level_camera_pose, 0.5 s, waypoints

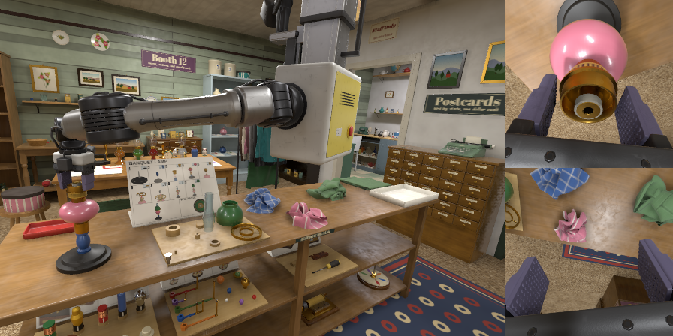R 186 -63 1402, 0 100 0, 58 0 81, 94. L -537 260 751, 0 100 0, 100 0 -8, 62. Base. Camera 524, 1 23 97, 100 -6 0
R547484600500600500558500581094 L366565438500600500600500492062 B500500500

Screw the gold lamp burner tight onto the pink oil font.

L366565438500600500600500499041
